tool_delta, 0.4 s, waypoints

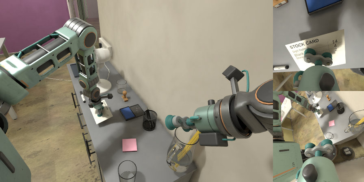R 104 264 244, -50 71 50, 86 42 27, 40. L -199 685 718, 11 97 23, -2 23 -97, 0. Camera 1541, 2 59 81, 100 -3 0

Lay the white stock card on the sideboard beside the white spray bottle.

R500500500 L542581498485494502500
